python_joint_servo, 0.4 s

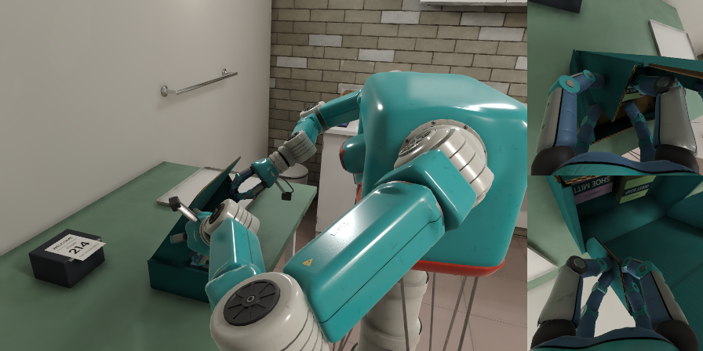R joints 47 50 -70 134 6 -68 63, 429 -102 154, 73 39 -55, 41 39 82, 13, tips 0 -14 122, 9 0 123, 0 13 123, -12 0 123. L joints 47 61 -66 125 -154 38 40, 466 129 153, 60 -57 -56, 28 -51 81, 48, tips 0 27 123, 26 0 123, 0 -34 123, -26 0 123. Torso joints 468. Base. Camera 183 787 605, 17 -90 -40, -98 -20 2
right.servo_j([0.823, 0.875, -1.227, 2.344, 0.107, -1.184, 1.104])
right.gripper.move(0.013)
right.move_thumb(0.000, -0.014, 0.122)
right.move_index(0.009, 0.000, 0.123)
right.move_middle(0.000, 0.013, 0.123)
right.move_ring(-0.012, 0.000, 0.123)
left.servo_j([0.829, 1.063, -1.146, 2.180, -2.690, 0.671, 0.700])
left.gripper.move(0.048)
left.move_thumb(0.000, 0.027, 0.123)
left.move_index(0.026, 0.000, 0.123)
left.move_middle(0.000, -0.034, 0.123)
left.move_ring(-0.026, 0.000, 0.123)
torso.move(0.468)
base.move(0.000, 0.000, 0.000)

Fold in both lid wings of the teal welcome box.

right.servo_j([0.821, 0.875, -1.228, 2.344, 0.103, -1.182, 1.104])
right.gripper.move(0.000)
right.move_thumb(0.000, -0.013, 0.122)
right.move_index(0.005, 0.000, 0.121)
right.move_middle(0.000, 0.010, 0.122)
right.move_ring(-0.007, 0.000, 0.121)
left.servo_j([0.835, 1.077, -1.155, 2.187, -2.676, 0.655, 0.685])
left.gripper.move(0.050)
left.move_thumb(0.000, 0.033, 0.123)
left.move_index(0.033, 0.000, 0.123)
left.move_middle(0.000, -0.036, 0.123)
left.move_ring(-0.033, 0.000, 0.123)
